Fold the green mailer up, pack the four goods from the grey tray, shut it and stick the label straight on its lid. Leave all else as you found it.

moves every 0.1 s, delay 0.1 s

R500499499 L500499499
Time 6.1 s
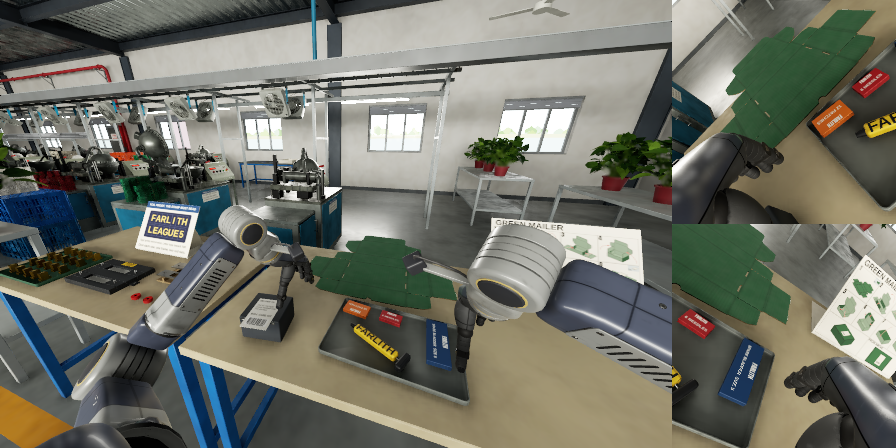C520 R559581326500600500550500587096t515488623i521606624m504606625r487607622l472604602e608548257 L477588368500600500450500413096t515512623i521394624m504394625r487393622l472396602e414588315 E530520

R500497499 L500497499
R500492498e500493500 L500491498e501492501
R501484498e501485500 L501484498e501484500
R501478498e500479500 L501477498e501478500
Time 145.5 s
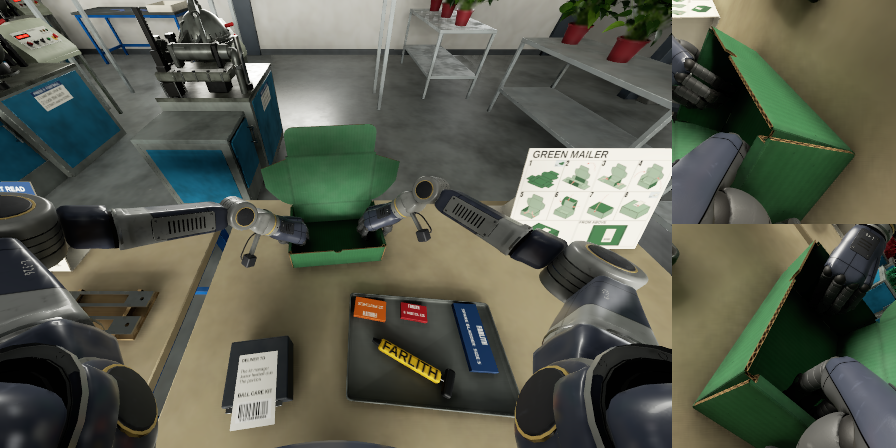C550 R533641357502598519400503497022t515530623i521566625m504567624r488566621l473563609e606583292 L471643351491593536400491498004t513467623i517448624m503448624r488448620l472449609e395557294 E500550

R505510500499498513500
R504510500499498514500
R502509500499498509500 Li501517492
hold
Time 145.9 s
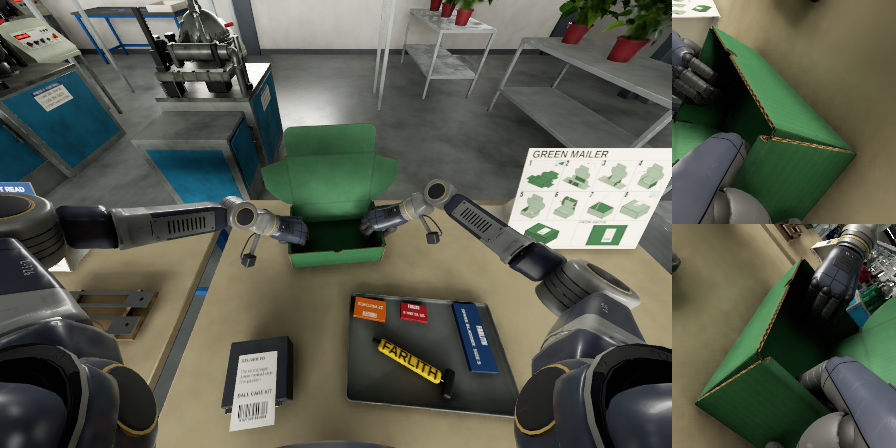C550 R533641356484597518401485494017t515533622i521565625m504566625r488567621l473565609e606591287 L471643351491593537400491498004t514467623i519448624m504449623r488448620l472449609e395557293 E500550

hold
Li499515493
hold
hold
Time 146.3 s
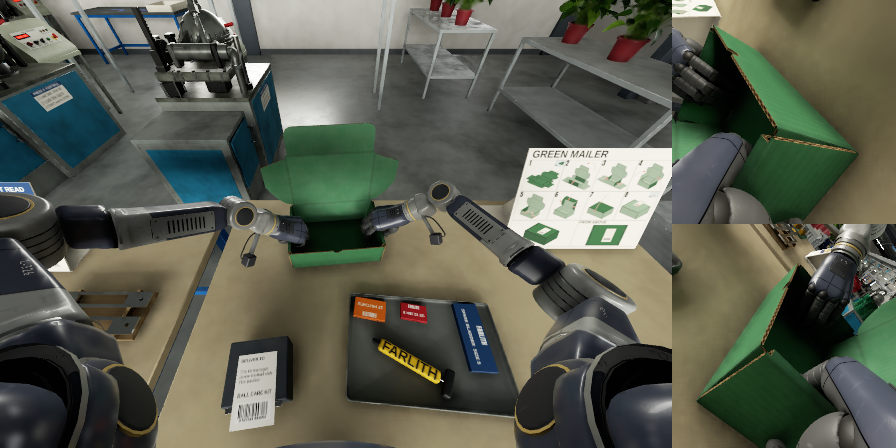C550 R534641356482597517402483493015t515535621i521565625m504566625r488567621l473566609e606592287 L471643352491593537400491498004t515467623i522449624m504449623r488448620l472449609e395557293 E500550

Lt497472489i494512494m501504498
hold
R498508500499501500500t502519493i499487496 Li495513494
R498507500499501496500t501508497i500495498m500497499r500499500l500499500 Lt500474489i500517492m500506497
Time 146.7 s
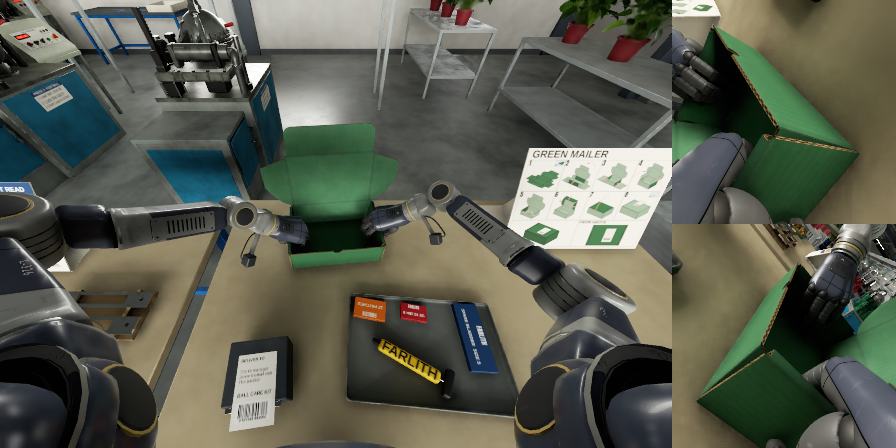C550 R534641357482597517402483493015t515535621i521564625m504566625r488567621l473566609e606592287 L471643351491593536400491498004t514467624i520448624m504449623r488448620l472449609e395557293 E500550

R497507500499502491500t500499500i500501500m500501500r500501500l500501500e500487509
R496507500500503487500
R496505499500503487500t500501500
R498503499500502490500t500498501i500501500m500501500l500502500
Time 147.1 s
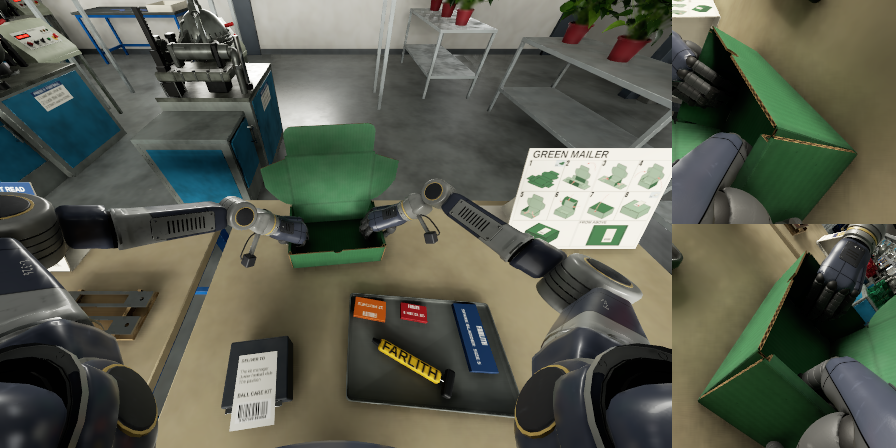C550 R533643356494598517400494496020t515532622i521566625m504567625r488567621l473566609e606587289 L471643351491593536400491498004t514467624i520448624m504449623r488448620l472449609e395557293 E500550

R499504499500501494500t501499502i500499500m500500501r500495501l500498500
R500504499t501504500i500496499m500499500
Rt501508498i500496499m500497499r500497500
Rt502515496i500493499m500496499r500497499
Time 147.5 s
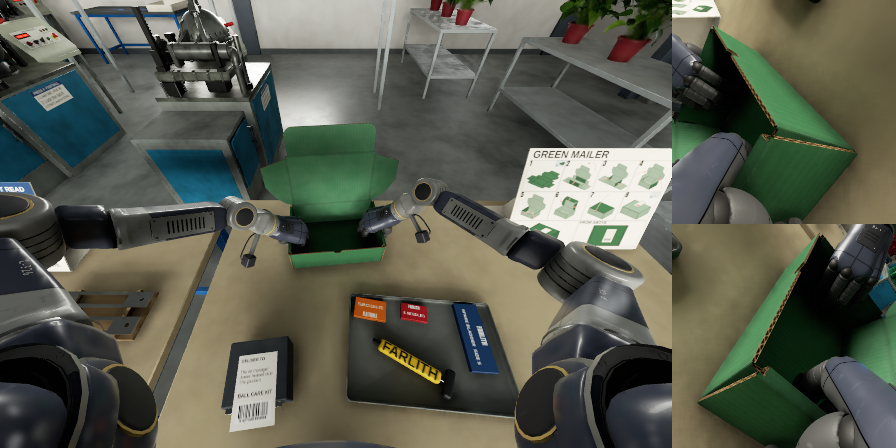C550 R533643356503598518400504498022t515530623i521566625m504567625r487566622l473565609e606584292 L471643351491593536400491498003t514467624i520448624m504449623r488448620l472449609e395557293 E500550

Rt503524491i499488497m500494498r500495498
R501504499500500499500t503528489i499486496m500493498
Rt503528488i499485495m501492497l500498500
Rt504528488
